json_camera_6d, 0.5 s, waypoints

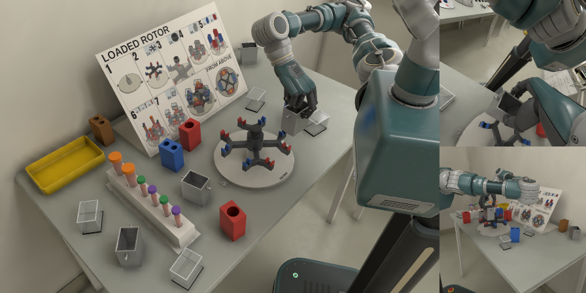R 211 -105 951, 3 70 71, 68 51 -53, 40, tips 15 19 124, 23 74 125, 7 74 125, -10 43 56, -22 41 51. Base. Camera 1583, -1 -71 -71
{"arm": {"position": [0.211, -0.105, 0.951], "rotation": [0.735, -0.495, 0.463, 0.677, 0.511, -0.529], "gripper": 0.040, "thumb": [0.015, 0.019, 0.124], "index": [0.023, 0.074, 0.125], "middle": [0.007, 0.074, 0.125], "ring": [-0.010, 0.043, 0.056], "little": [-0.022, 0.041, 0.051]}, "base": [0.000, 0.000, 0.000]}

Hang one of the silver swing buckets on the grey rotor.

{"arm": {"position": [0.164, -0.051, 0.928], "rotation": [0.694, -0.521, 0.496, 0.719, 0.486, -0.497], "gripper": 0.025, "thumb": [0.018, 0.050, 0.115], "index": [0.022, 0.058, 0.121], "middle": [0.006, 0.059, 0.120], "ring": [-0.010, 0.043, 0.056], "little": [-0.021, 0.041, 0.052]}, "base": [0.000, 0.000, 0.000]}
